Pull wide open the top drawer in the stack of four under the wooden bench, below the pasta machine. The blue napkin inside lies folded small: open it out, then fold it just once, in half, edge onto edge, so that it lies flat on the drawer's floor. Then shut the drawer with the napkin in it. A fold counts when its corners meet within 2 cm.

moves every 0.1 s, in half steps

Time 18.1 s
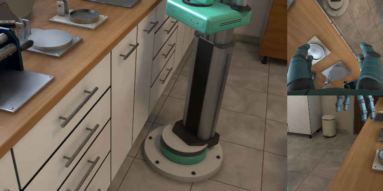C533 R483588575500600500557500417126t518426647i518574647m482574647r482426647e544499612

Rt500501500i500499500m500499500r500501500
R501504485501498504500t500512500i500488500m500488500r500512500
R501512463506494510500
R504520432514488518500t500510499i500489499m500489499r500511499
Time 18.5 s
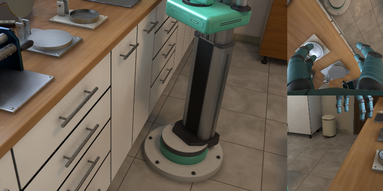C533 R483589571496600503558505419109t518437647i518562647m482562647r482438647e544499611

R505528408518484525500t500507499i500490499m500490499r500510499
R505534391520482529500t500506500i500489500m500489500r500511500
R505538385520480531500t500506500i500488500m500488500r500512500
R504538383521480533500t500506500i500488500m500488500r500512500
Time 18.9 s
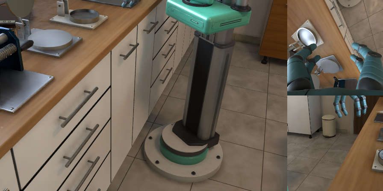C533 R483595551476596515565527429089t518445647i518550647m482550647r482450647e542503597

R506536382521478533500t500507500i500488500m500488500r500512500
R506536384521478533500t500508500i500488500m500488500r500512500
R506538384521478533500t500509500i500488500m500488500r500512500
R505538386521480533500t500509500i500488500m500488500r500512500
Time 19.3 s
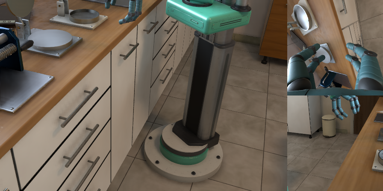C533 R484602528453585523565551444065t518455646i518536647m482536647r482464647e542512577

R505538385521480533500t500509500i500488500m500488500r500512500
R505540385521480533500t500512500i500488500m500488500r500512500
R505540385521478533500t500512500i500495500m500495500r500505500
R505540385521478533500t500512500i500495500m500495500r500505500
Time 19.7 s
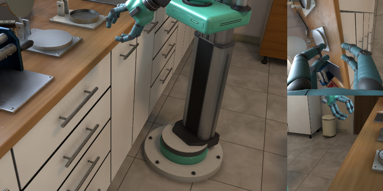C533 R484609506433569527559572462040t518469647i518524647m482524647r482476647e545529556

R503538387519478533500t500512500i500497500m500497500r500503500
R504538389519480533500t500504499i500491498m500491498r500509498
R504536393519480531500t500513495i500476491m500476491r500524491
R502532411516484526500t500505499i500494498m500494498r500506498
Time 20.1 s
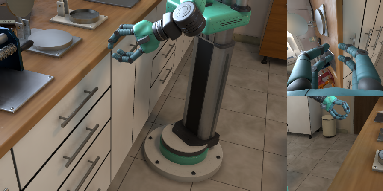C533 R484616485417550525546586480012t518481644i518510642m482510642r482490642e550553539

R502524433514486520500t500512497i500488496m500488496r500512496
R499514460508492514500t500496503i500513505m500513505r500487505
hold
R499500496
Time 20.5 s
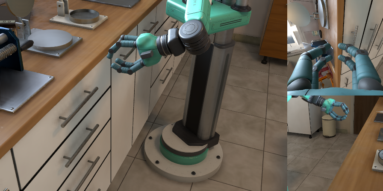C533 R484618477412542524540591486021t518480646i518518646m482518646r482482646e552568533

hold
hold
R500502500
R500510500e500508500
R500522500e500522500
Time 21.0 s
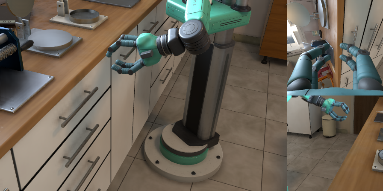C533 R484618477412542523539591486025t518479647i518520647m482520647r482480647e552568533

R500538500e500538500
R500550500e500548500
R500558500e499554498
R500554500e499550498
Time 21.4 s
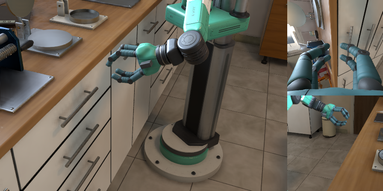C533 R484628477412542523540591486025t518479647i518520647m482520647r482480647e552577533

R499548498e500546500
R500542500e500540500
R500540500e500538500
R500534500e501534502
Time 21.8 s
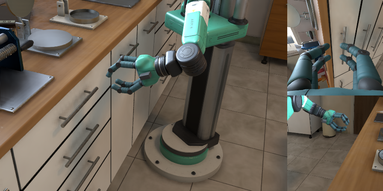C533 R484637477412542523540591486025t518479647i518520647m482520647r482480647e552585533

R500534500e501536502
R500538500e501540502
R500542500e500542500
R500540500e500540500
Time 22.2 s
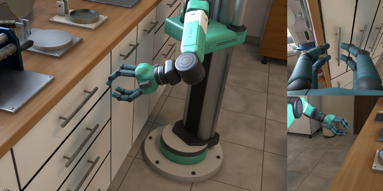C533 R484644477412542523540591486025t518479647i518520647m482520647r482480647e552593533

R500536500e501538502
R500526500e499530503
Re499516503
hold
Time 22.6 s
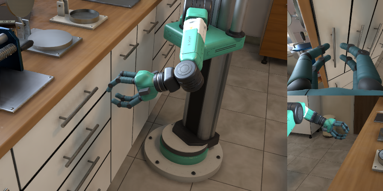C533 R484649477412542523540591486025t518479647i518520647m482520647r482480647e552599533

hold
hold
hold
R482508503500498500500
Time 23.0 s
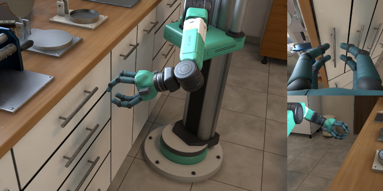C533 R484649477412542523540591486025t518479647i518520647m482520647r482480647e552599533

R463514504
R443522507500496500500
R434526506
R428528509500496500500
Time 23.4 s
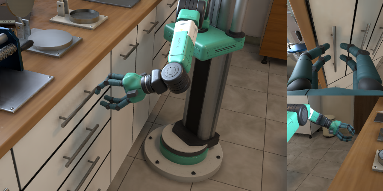C533 R473653479412542522540591486025t518479647i518520647m482520647r482480647e546600534

R430528508497496499500
R443524509
R454520509
R466518507
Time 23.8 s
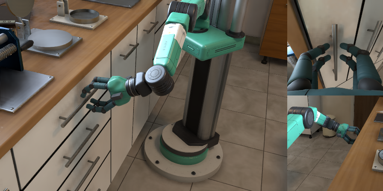C533 R462658480412543520541590486025t518479647i518520647m482520647r482479647e540604535

R472514506
R482506505
R492502501
hold
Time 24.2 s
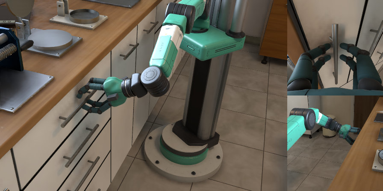C533 R460659481412542520540590486023t519481646i518520647m482520647r482479647e538605535

Rt500497501
hold
Rt500502501i500495500m500495500r500505500
hold
Rt500503501i500495500m500495500r500505500
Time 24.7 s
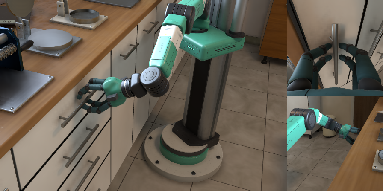C533 R460659481412542520540590486016t519484646i518517647m482517647r482483647e537606535

Rt500503501i500495500m500495500r500505500
Rt500503501i500495500m500495500r500505500
Rt500504501i500495500m500495500r500505500
Rt500504500i500495500m500495500r500505500
